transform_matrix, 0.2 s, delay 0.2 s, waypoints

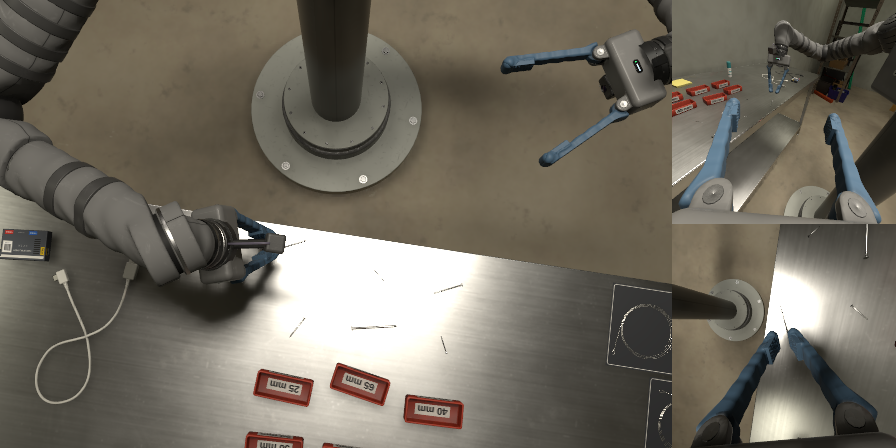R 453 -266 915, 3 33 -94, 99 -16 -2, 13. L 414 141 1054, 1 -99 -12, -100 -1 -1, 124. Camera 568 -181 1808, -12 3 -99, 32 95 -1
right matrix: 0.161 0.987 0.031 0.453 0.929 -0.162 0.333 -0.266 0.333 -0.025 -0.943 0.915; gripper: 0.013
left matrix: -0.013 -1.000 0.011 0.414 -0.122 -0.009 -0.992 0.141 0.992 -0.014 -0.122 1.054; gripper: 0.124

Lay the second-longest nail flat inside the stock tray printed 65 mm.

right matrix: 0.039 0.999 0.014 0.456 0.972 -0.041 0.232 -0.249 0.232 0.005 -0.973 0.884
left matrix: -0.013 -1.000 0.012 0.414 -0.122 -0.010 -0.993 0.141 0.992 -0.014 -0.121 1.054
